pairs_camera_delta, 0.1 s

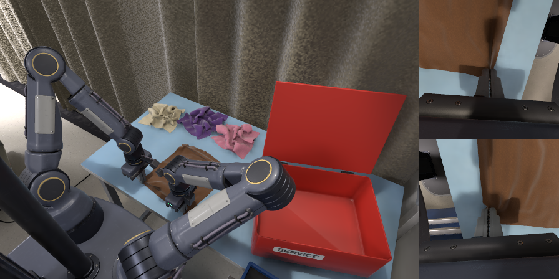R -94 245 953, 0 69 72, 53 -61 59, 2. L -262 156 1039, 0 70 71, -54 60 -59, 2. Base. Camera 868, 0 -70 -72

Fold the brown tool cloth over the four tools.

R: position x=+0 y=+1 z=+2 rotation rx=+0.0 ry=+0.0 rz=+0.0 grip=-2 | L: position x=+1 y=+0 z=+3 rotation rx=+0.0 ry=+0.1 rz=+0.0 grip=-2 | base forward=+0 left=+0 turn_left=+0.0
